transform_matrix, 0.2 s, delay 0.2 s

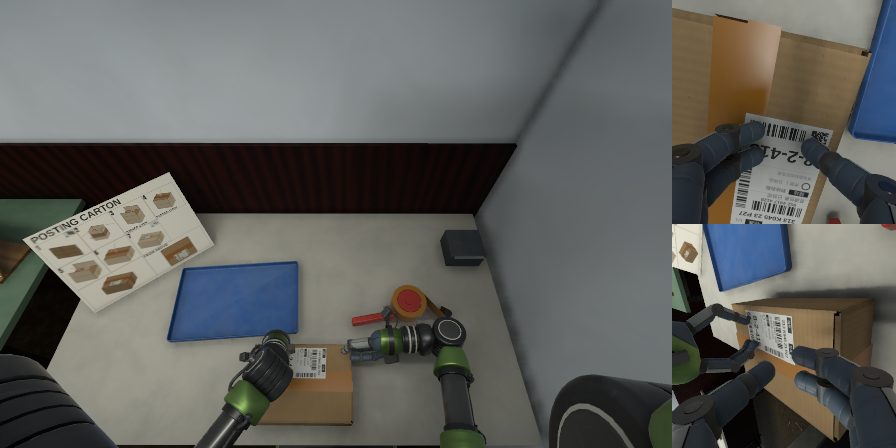R 299 -37 180, -2 74 -67, 0 -67 -74, 14, tips 0 -16 146, 12 15 147, -12 16 147. L 287 139 122, -1 0 -100, 99 10 -1, 30, tips 0 23 145, 12 -24 146, -12 -24 146. Base. Head 0 55. Camera 102 0 1018, 57 0 -82, 0 -100 0
right matrix: 1.000 -0.003 -0.023 0.299 0.015 -0.670 0.743 -0.037 -0.017 -0.743 -0.669 0.180; gripper: 0.014; thumb: 0.000 -0.016 0.146; index: 0.012 0.015 0.147; middle: -0.012 0.016 0.147
left matrix: -0.104 0.995 -0.006 0.287 0.995 0.104 0.000 0.139 0.000 -0.006 -1.000 0.122; gripper: 0.030; thumb: 0.000 0.023 0.145; index: 0.012 -0.024 0.146; middle: -0.012 -0.024 0.146
base: 0.000 0.000 0.000
head: 0.001 0.960

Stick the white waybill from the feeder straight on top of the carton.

right matrix: 1.000 -0.003 -0.023 0.299 0.015 -0.670 0.742 -0.037 -0.018 -0.743 -0.670 0.180; index: 0.012 0.015 0.146; middle: -0.012 0.015 0.146
left matrix: -0.106 0.994 -0.003 0.287 0.994 0.106 0.001 0.107 0.001 -0.003 -1.000 0.132; gripper: 0.043; thumb: 0.000 0.031 0.145; index: 0.012 -0.030 0.147; middle: -0.012 -0.030 0.147
head: 0.003 0.960
